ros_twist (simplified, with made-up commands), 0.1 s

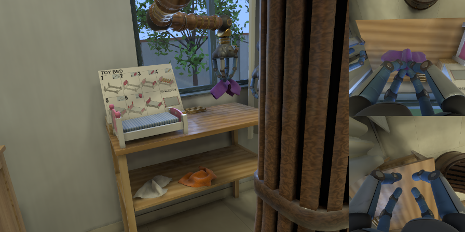R 624 -452 855, 0 0 -100, -49 87 0, 46, tips 0 -33 179, 33 0 179, 0 33 179, -33 0 179. L 661 -219 984, 0 0 -100, -68 73 0, 8, tips 0 14 180, 14 0 180, 0 -13 180, -13 0 180. Base. Camera -446 514 1144, 90 -34 -26, -37 -92 -8

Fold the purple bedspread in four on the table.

right_twist: {linear: {x: 0.000, y: 0.000, z: 0.000}, angular: {x: 0.00, y: 0.00, z: 0.00}}
right_gripper: {position: 0.046}
right_thumb: {thumb_x: 0.000, thumb_y: 0.000, thumb_z: 0.000}
right_index: {index_x: 0.000, index_y: 0.000, index_z: 0.000}
right_middle: {middle_x: 0.000, middle_y: 0.000, middle_z: 0.000}
right_ring: {ring_x: 0.000, ring_y: 0.000, ring_z: 0.000}
left_twist: {linear: {x: 0.000, y: 0.000, z: 0.000}, angular: {x: 0.00, y: 0.00, z: 0.00}}
left_gripper: {position: 0.000}
left_thumb: {thumb_x: 0.000, thumb_y: 0.000, thumb_z: 0.000}
left_index: {index_x: 0.000, index_y: 0.000, index_z: 0.000}
left_middle: {middle_x: 0.000, middle_y: 0.000, middle_z: 0.000}
left_ring: {ring_x: 0.000, ring_y: 0.000, ring_z: 0.000}
cmd_vel: {linear: {x: 0.000, y: 0.000}, angular: {z: 0.00}}
